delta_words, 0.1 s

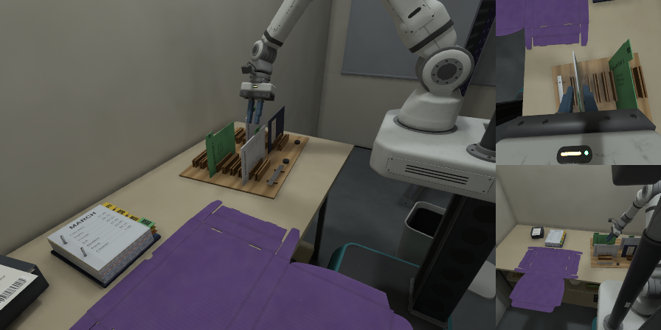R 9 323 846, -18 88 -43, -89 4 46, 17. Base. Camera 535, -1 51 86, 100 3 0

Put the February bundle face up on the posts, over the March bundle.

R right 11 down 9 away 12 tipaway 4 ccw 4 tipleft 1 B500500500
